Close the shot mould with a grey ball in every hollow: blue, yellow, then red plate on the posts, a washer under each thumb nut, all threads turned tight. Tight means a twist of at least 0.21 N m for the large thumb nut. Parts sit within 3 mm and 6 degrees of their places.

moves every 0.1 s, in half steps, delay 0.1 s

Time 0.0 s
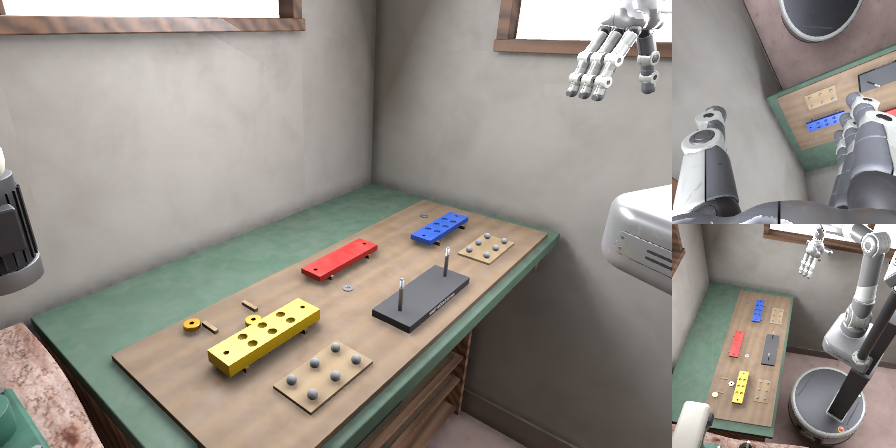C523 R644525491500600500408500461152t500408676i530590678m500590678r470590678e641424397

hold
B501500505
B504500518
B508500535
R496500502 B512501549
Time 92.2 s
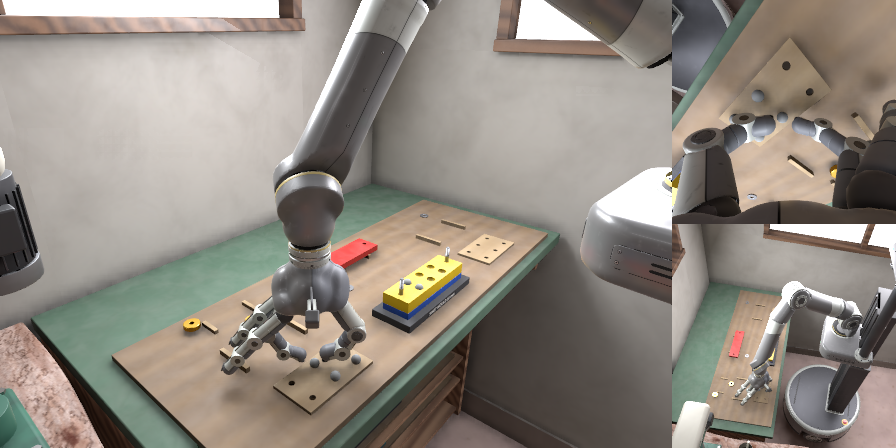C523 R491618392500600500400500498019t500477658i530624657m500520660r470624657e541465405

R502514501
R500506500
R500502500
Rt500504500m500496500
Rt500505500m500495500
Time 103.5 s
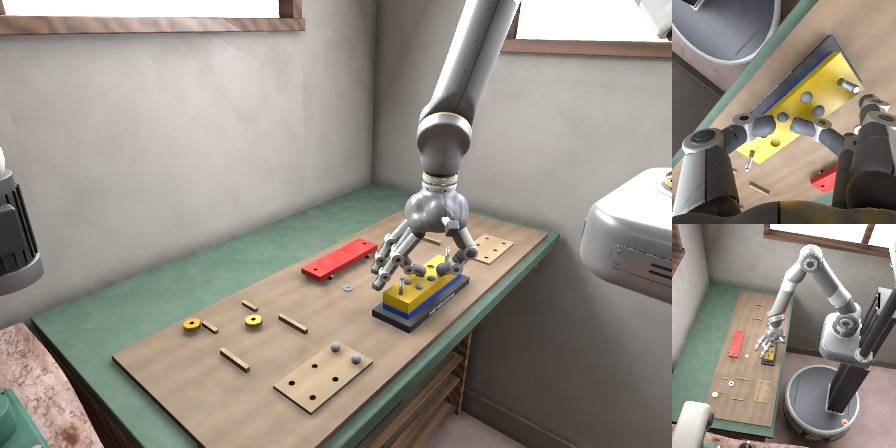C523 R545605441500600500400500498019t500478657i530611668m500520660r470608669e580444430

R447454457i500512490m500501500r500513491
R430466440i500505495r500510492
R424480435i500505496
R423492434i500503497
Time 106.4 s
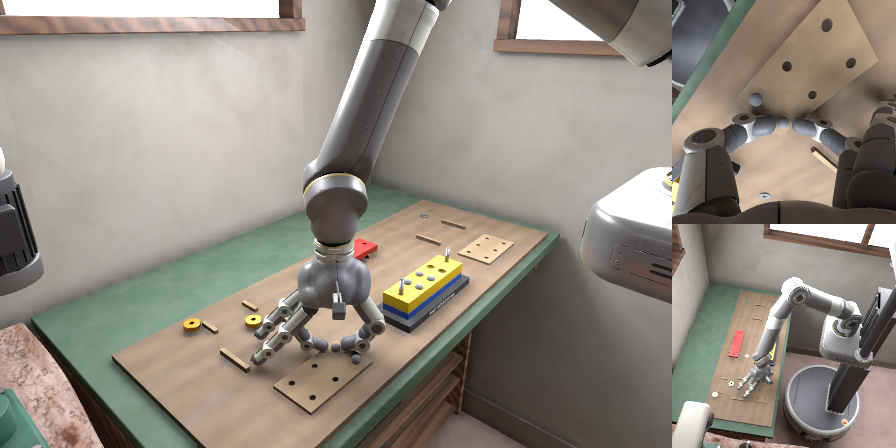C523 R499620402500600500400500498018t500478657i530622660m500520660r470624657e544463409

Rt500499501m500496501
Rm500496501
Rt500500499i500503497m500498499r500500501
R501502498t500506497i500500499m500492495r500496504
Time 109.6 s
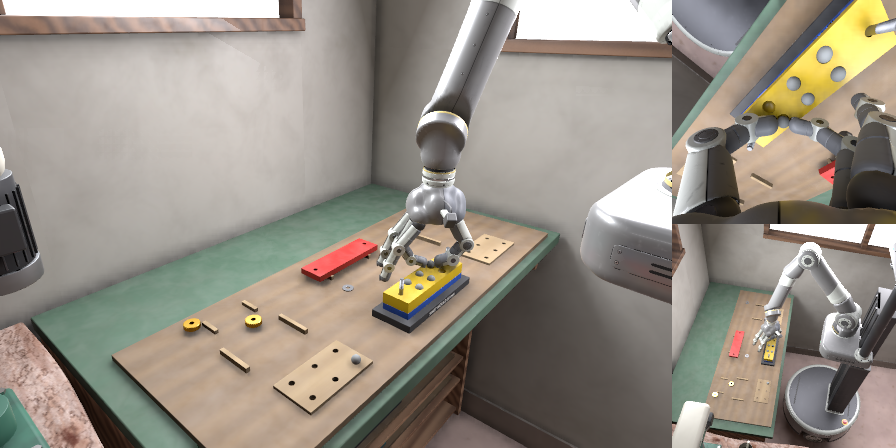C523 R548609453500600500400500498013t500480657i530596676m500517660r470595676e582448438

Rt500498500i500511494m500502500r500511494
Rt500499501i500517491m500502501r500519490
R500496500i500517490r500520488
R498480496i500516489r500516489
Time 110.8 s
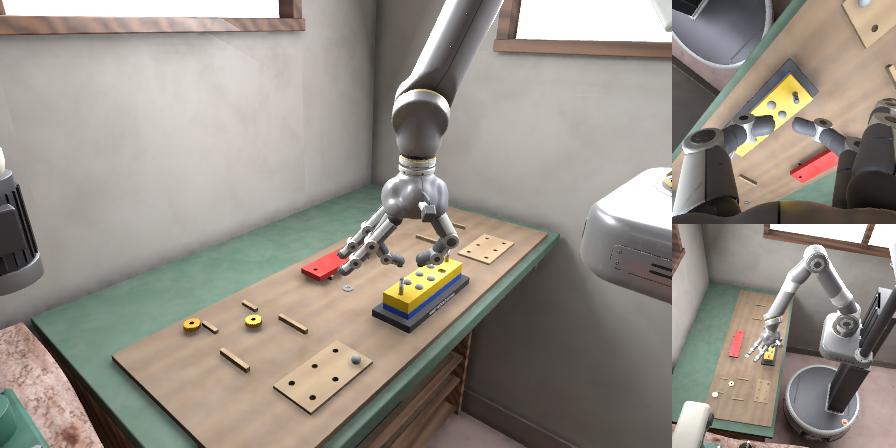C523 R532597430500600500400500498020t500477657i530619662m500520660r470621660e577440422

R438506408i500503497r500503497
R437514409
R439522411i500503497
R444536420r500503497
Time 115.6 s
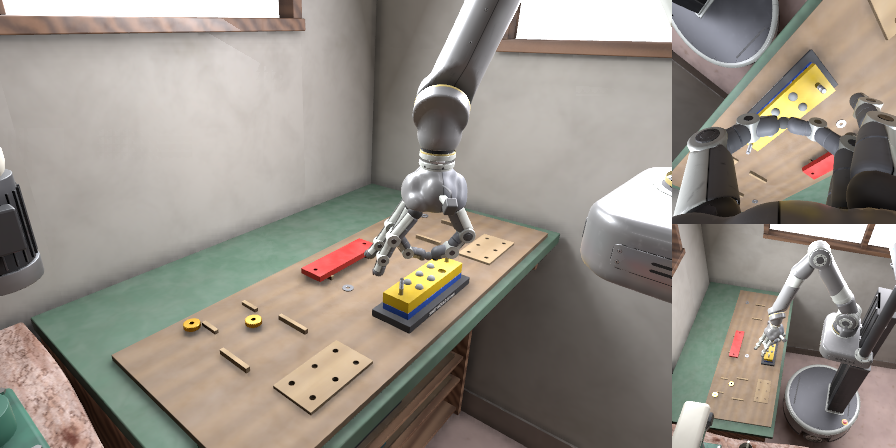C523 R544596439500600500400500498008t500482657i530594677m500514659r470603673e584438425

R543544551
R524552528
R508540509
R500524503t500508496m500487493r500504498
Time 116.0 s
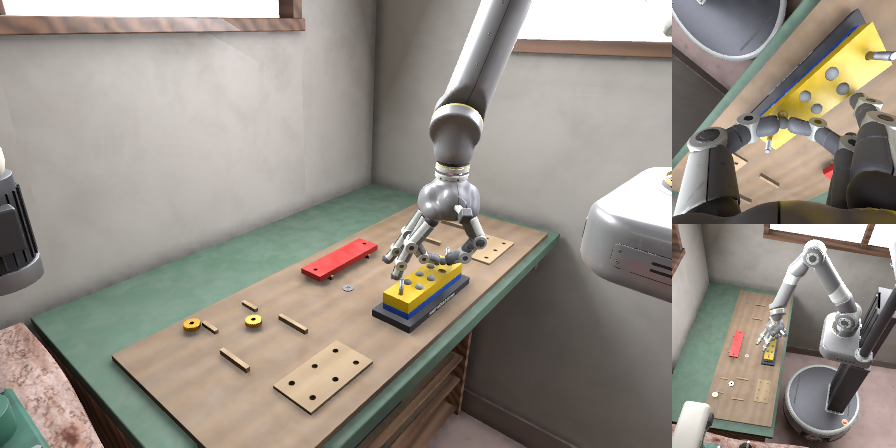C523 R552606449500600499400500498008t500482657i530595677m500514659r470603673e586444434

R500512500t500503499m500495498r500501499
R500506500t500499500m500501500r500499500
R501504498t500498500m500502500r500499501
R501502498t500497499m500503499r500496502
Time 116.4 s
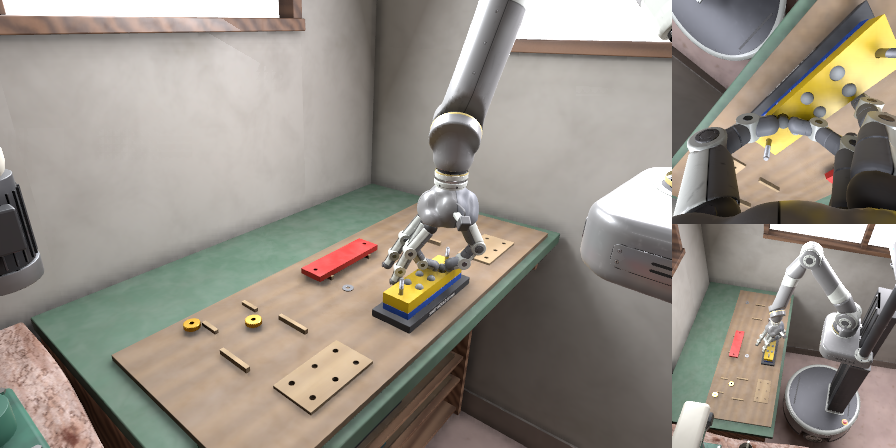C523 R552608449500600500400500498011t500481658i530596676m500516660r470603673e583446436

Rt500496499m500503499r500497502
Ri500502499m500503500r500501500
Rt500498500i500503499r500502499
Ri500503499r500504497
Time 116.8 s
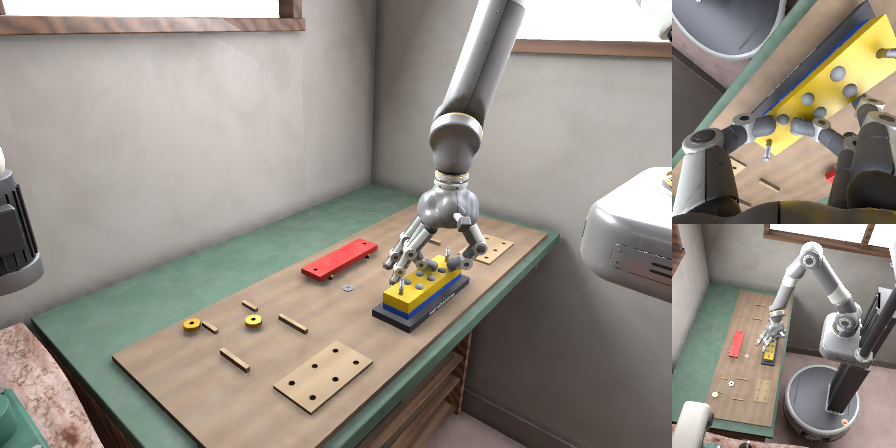C523 R552609449500600500400500498018t500478657i530597675m500519659r470603673e582446436

Rr500503498
Ri500503498r500507495
Rt500500501i500513492m500501500r500516490
Ri500519488r500512492
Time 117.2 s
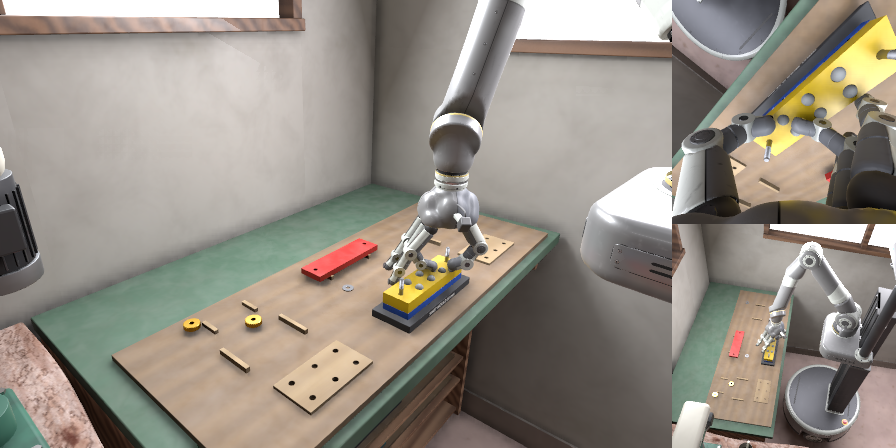C523 R552609449500600500400500498019t500477657i530603672m500519660r470604673e582446436

R500492500i500516489r500517487
R500482500i500512491r500510492
R500468500i500505496
R502458501r500506495
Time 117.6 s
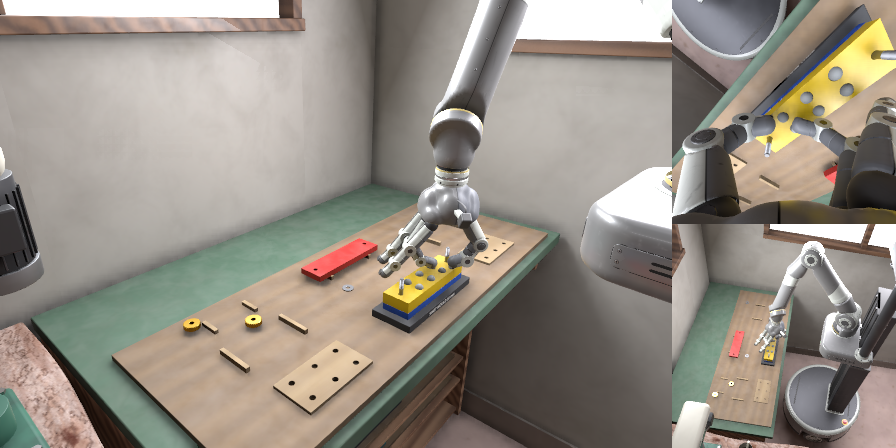C523 R552605449500600500400500498020t500477658i530620661m500520660r470614666e585443434

R500462500i500505496
R500474500
R500488500r500505496e517496501
Ri500502498r500505496
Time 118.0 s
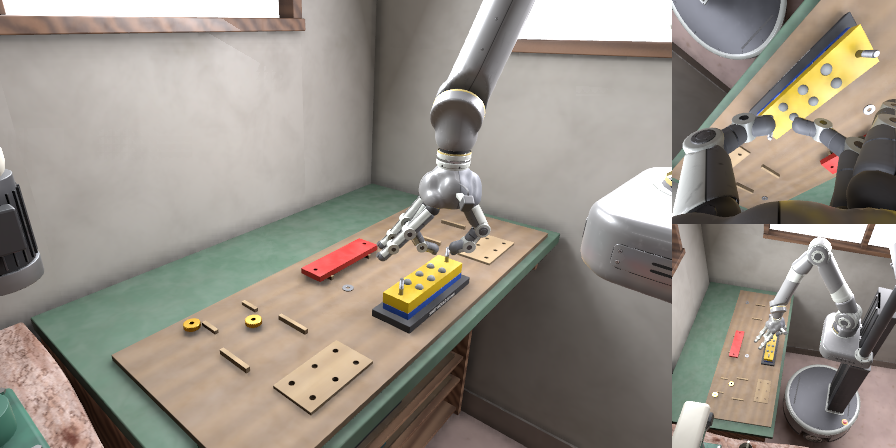C523 R552599449500600500400500498020t500477658i530623659m500520660r470615665e589440431

Rr500505496
Rr500505496
Ri500503497r500505496
Rt500496505i500500499m500505505r500500499
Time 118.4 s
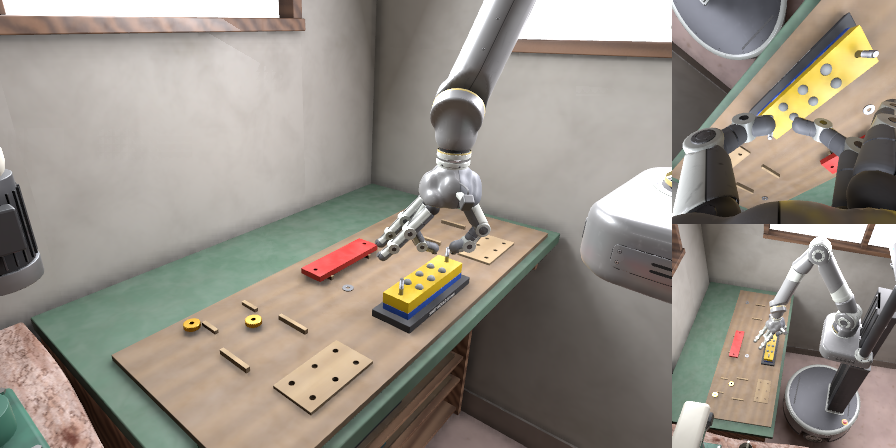C523 R552599449500600500400500498020t500477658i530623659m500520660r470620661e591440432

Rt500479516i500492506m500522516r500491507
Rt500453521i500484511m500548520r500482512
Rt500442514i500477514m500555513r500477513
Rt500450503i500484508m500546502r500483508
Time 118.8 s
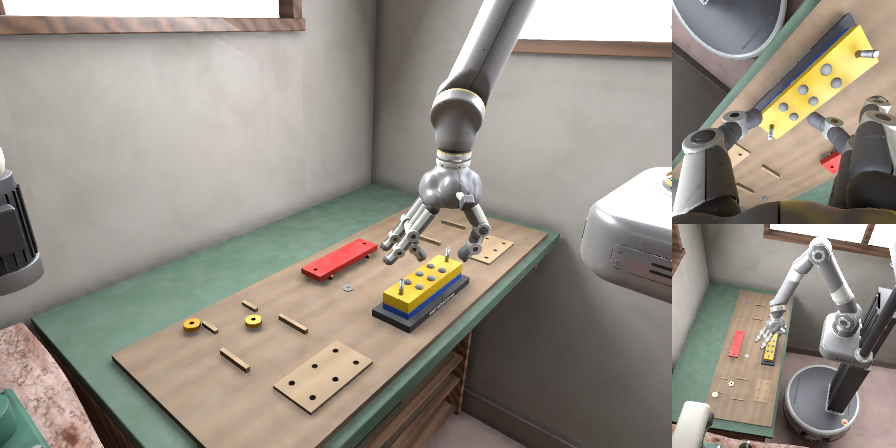C523 R552599449500600500400500498103t500438680i530602674m500564681r470600675e591440432

hold
Rt500486496m500512498
Ri500498500r500500499
R500498500t500499499i500495501m500499500r500498500
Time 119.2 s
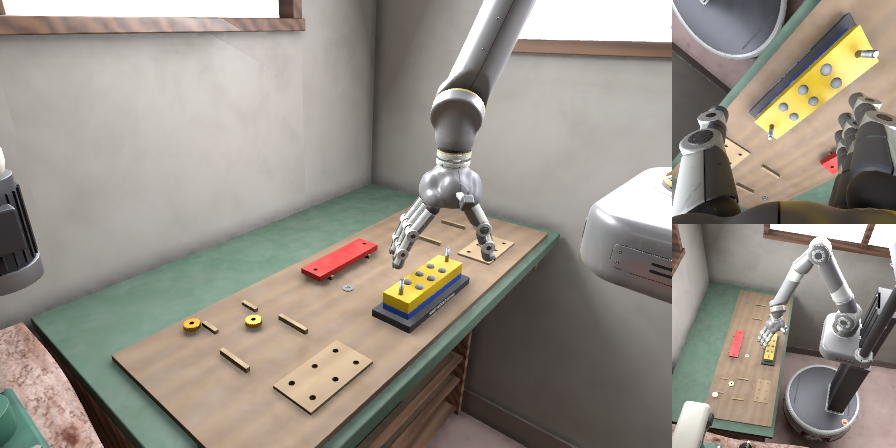C523 R552599449500600500400500498152t500409676i530593677m500591678r470592678e591440432

R491490505500502500500t500509499i500487501m500489500r500489500
R478478511500508500500t500512500i500487501m500489500r500488500
R453474526500516500500t500511499i500489499m500490499r500489499
R426476540500526500500t500508499i500490499m500490499r500489499
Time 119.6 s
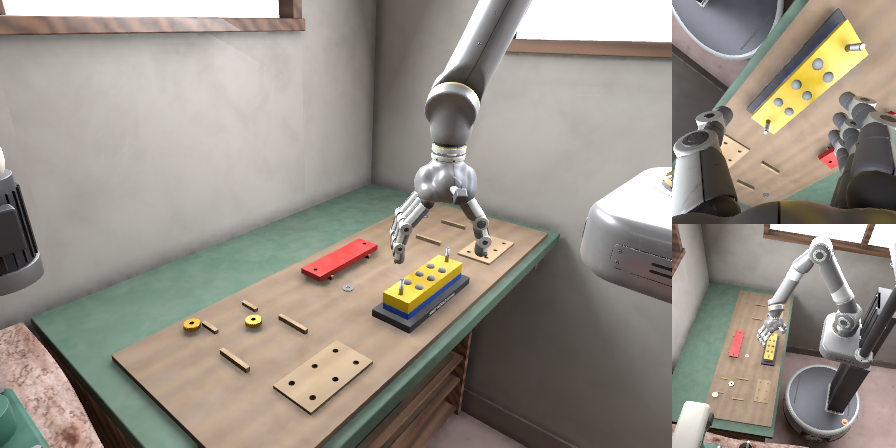C523 R547595452500600500400500504135t500420676i530578679m500578679r470578678e591439431

R412486547500534500500t500506500i500489500m500490500r500488500
R413494545500536500500t500506500i500488500m500489500r500487500
R419496542500536500500t500506500i500488500m500488500r500487500
R422498542502536501500t500507500i500488500m500489500r500488500
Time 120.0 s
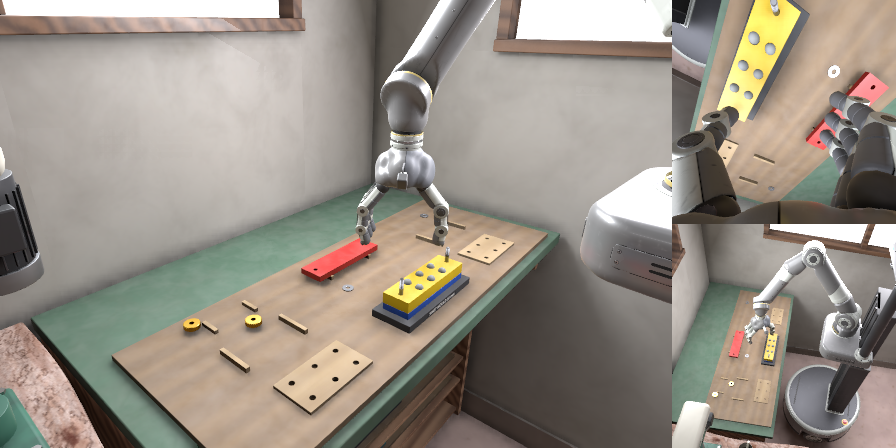C523 R528593461501600500405501531114t500427676i530564678m500565678r470563678e582445434

R420502543502536501500t500508500i500488500m500488500r500487500
R419506545502536501500t500509500i500488500m500488500r500488500
R418516544502534501500t500510500i500495500m500490500r500495500
R419524542502532501500t500511500i500495500m500495500r500496500
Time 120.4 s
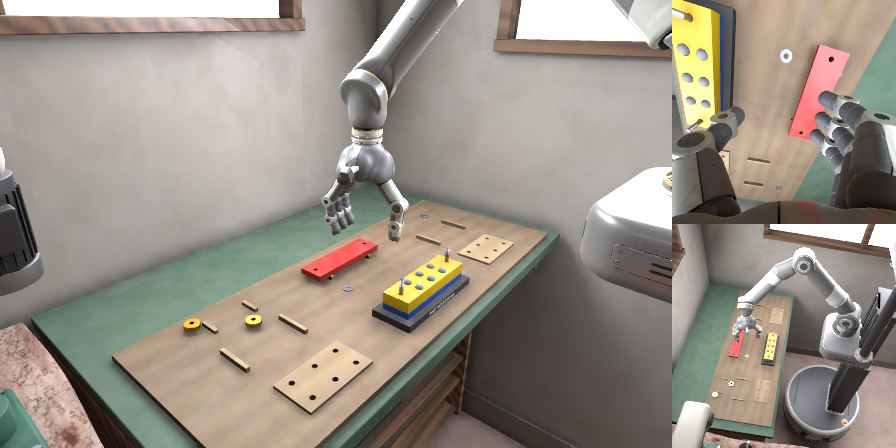C523 R510594471501600500417501556091t500436676i530551678m500551678r470550678e571455437

R436530533502524501500t500511500i500496500m500497500
R462534521500514503500t500511500i500497500
R485528509500506503500t500503500i500497500m500496500r500497500
R497516503502502501500i500499500m500499500r500499500
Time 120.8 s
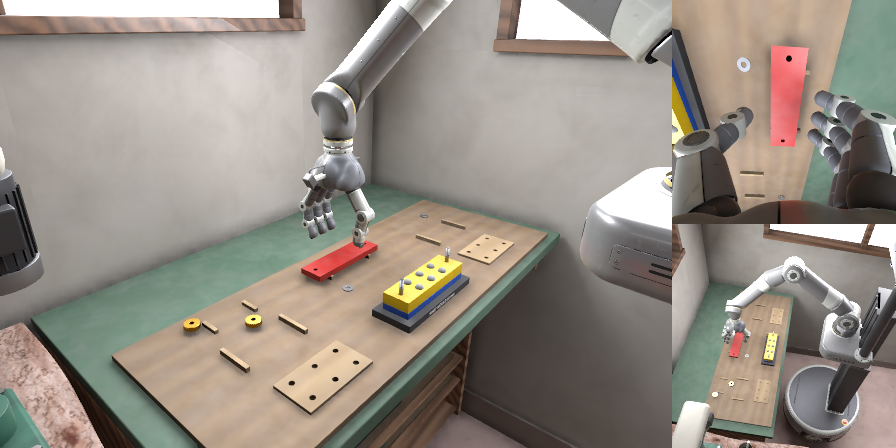C523 R501601476500600499425501566077t500447676i530548678m500548678r470548678e563465440

R500508500t500503500i500498500m500498500r500498500
Rt500515498i500493499m500493499r500493499
Rt500504500i500501500m500501500r500501500
Ri500502500
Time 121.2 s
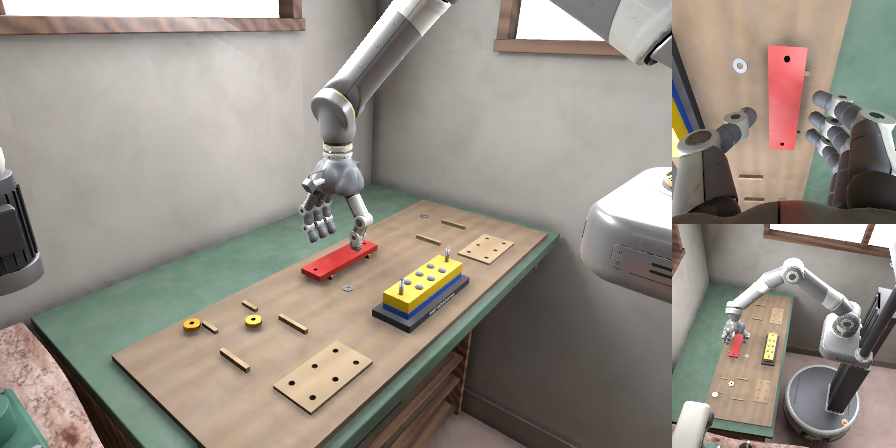C523 R501602476500600500425500566066t500454676i530544678m500543678r470544677e563465440

R500500500
hold
hold
R500512500
R500530503
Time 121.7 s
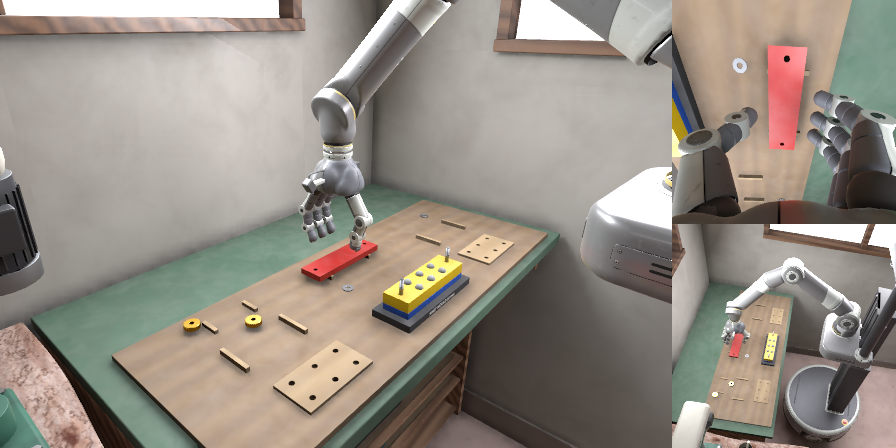C523 R501602476500600500425500566073t500451676i530547678m500547678r470548678e563465440

R500546503
R499556502
R501550498
R500532500
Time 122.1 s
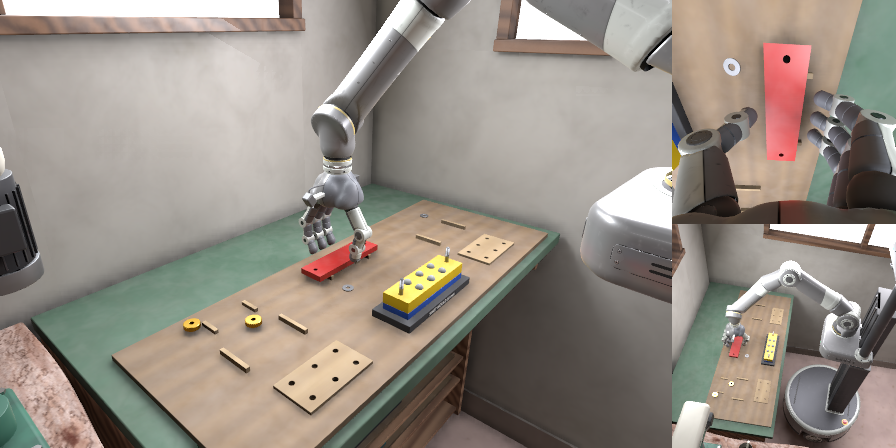C523 R501613476500600500425501566073t500451676i530547678m500547678r470548678e559473443

R500512500
R500504500
R500500500
Rt500502500i500498500m500498500r500498500
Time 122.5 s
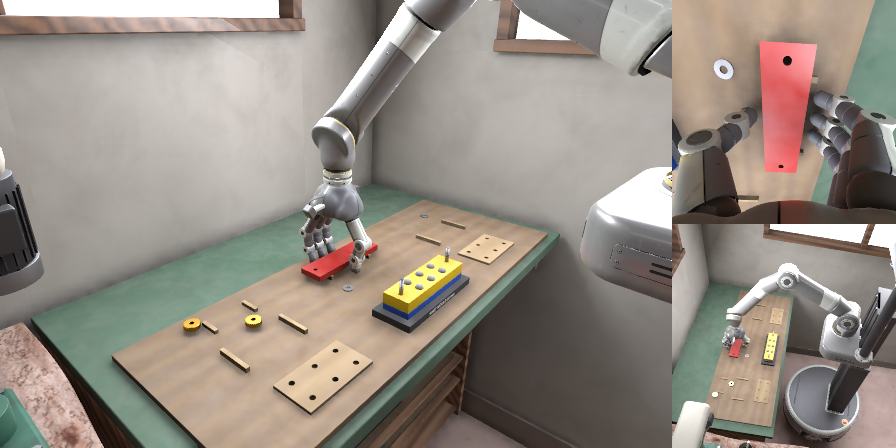C523 R501616476500600500425500566073t500451676i530547678m500547678r470548678e558474443

Rt500510500i500490500m500490500r500490500
Rt500512500i500488500m500488500r500488500
Rt500512500i500488500m500488500r500488500
Rt500502499i500499500m500499500r500499500
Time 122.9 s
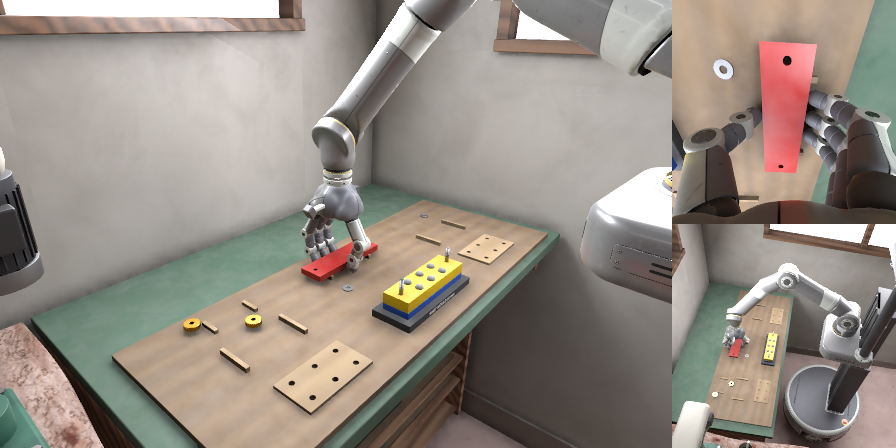C523 R501616476500600500425500566056t500459676i530538678m500538678r470538678e559474443

Rt500512497i500495499m500495499r500495499
Rt500524492i500488497m500488497r500489497
Rt500533489i500482496m500482496r500483496
Rm500483496
R500490500t500532489i500482496m500482496r500482496
R500476500
R507450495
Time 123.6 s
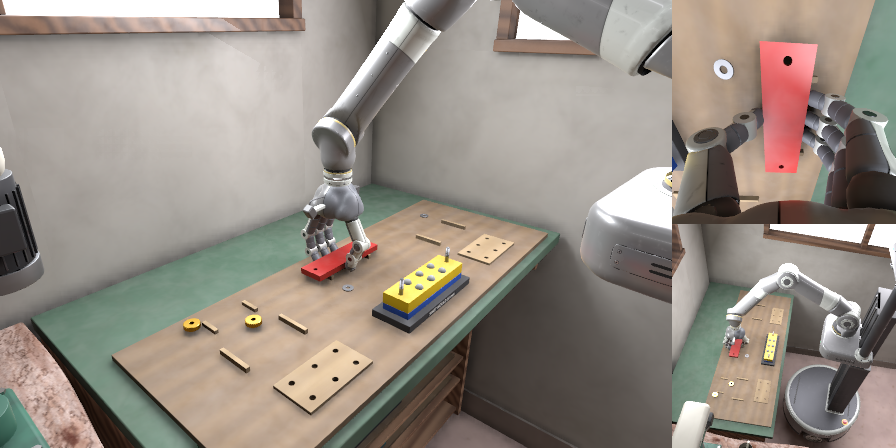C523 R501615476500600500425500566050t500463675i530536678m500536678r470536678e559472443

R517422486
R535420467
R556436448e547424468
R572456435
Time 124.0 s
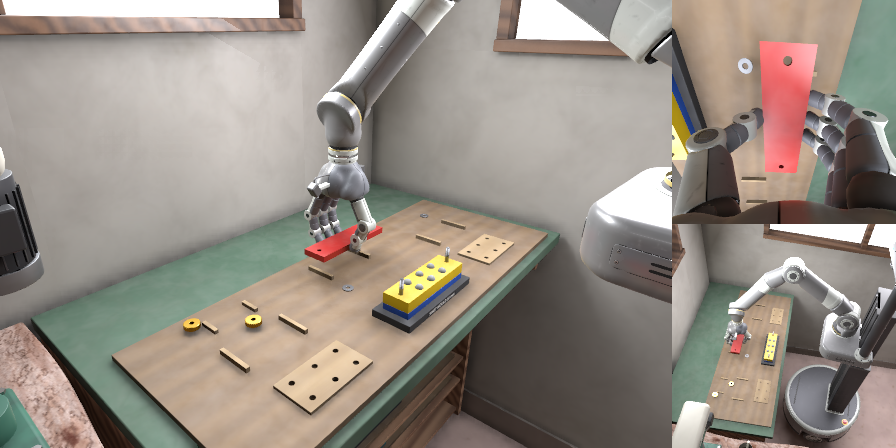C523 R506600471500600500425500566049t500463675i530536678m500536678r470536678e567457437

R576470430
R577484429
R576490430
R564494441
